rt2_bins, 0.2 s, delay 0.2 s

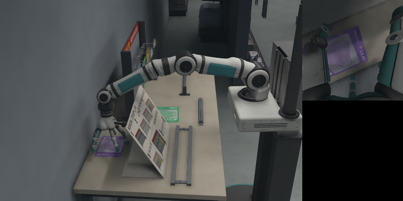R 781 138 42, 0 22 -98, 98 20 4, 158, tips 0 -90 146, 113 -36 129, 53 73 146, -53 73 147, -111 -36 131. Base. Camera 473 1544 1057, 5 -88 -48, -100 -4 -5

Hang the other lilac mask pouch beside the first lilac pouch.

0 128 128 125 128 128 128 0 128 128 128 128 128 128 128 128 128 128 128 128 128 128 128 128 128 128
